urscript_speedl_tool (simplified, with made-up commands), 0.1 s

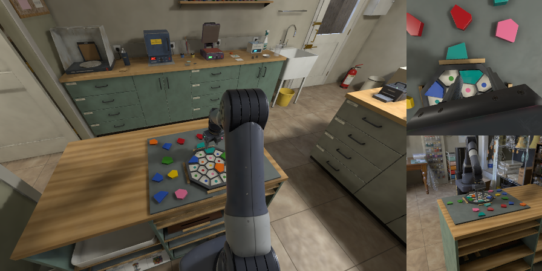R 47 614 614, -9 98 17, 86 -1 50, 57. Base. Camera 1532, 0 66 75, 100 0 0

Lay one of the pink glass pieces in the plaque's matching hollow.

speedl(in_tool([0.111, 0.200, 0.010, 0.10, -0.33, -1.59]), a=5)
rq_move(123)
set_base([0.000, 0.000, 0.00])
